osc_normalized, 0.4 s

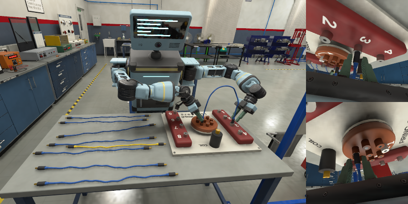R 358 255 118, 11 61 -79, -98 18 0, 25. L 366 475 110, 19 -59 -79, 95 30 0, 24. Base. Camera 1122 -127 604, -89 10 -44, 10 99 3

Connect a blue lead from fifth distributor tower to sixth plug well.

[-0.025, -0.156, 0.387, 0.000, 0.000, 0.000, 0.55, -0.051, 0.146, 0.387, 0.000, 0.000, 0.000, 0.56, 0.000, 0.000, 0.000]
